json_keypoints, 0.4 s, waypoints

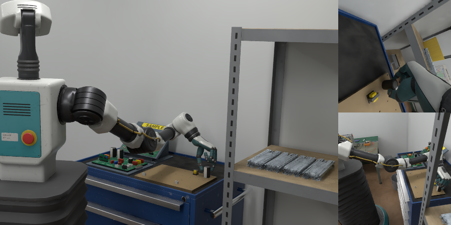R 487 -569 40, -34 -3 -94, 1 -100 3, 15, tips 15 24 125, 15 65 126, 7 44 74, -10 40 65, -21 39 59. Base. Camera -1264 -537 590, 98 8 -18, 8 -100 3
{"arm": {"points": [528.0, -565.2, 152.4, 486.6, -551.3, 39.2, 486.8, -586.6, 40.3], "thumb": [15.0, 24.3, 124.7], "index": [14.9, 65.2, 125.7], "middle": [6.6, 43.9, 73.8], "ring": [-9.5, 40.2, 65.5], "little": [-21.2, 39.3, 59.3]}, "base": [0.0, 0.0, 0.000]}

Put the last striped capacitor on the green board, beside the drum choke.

{"arm": {"points": [529.1, -562.9, 164.0, 488.0, -557.0, 51.0, 488.3, -577.3, 51.6], "thumb": [15.4, 33.4, 122.5], "index": [15.9, 56.9, 123.4], "middle": [6.6, 44.0, 68.3], "ring": [-9.5, 40.2, 61.0], "little": [-20.3, 40.4, 54.9]}, "base": [0.0, 0.2, 0.000]}
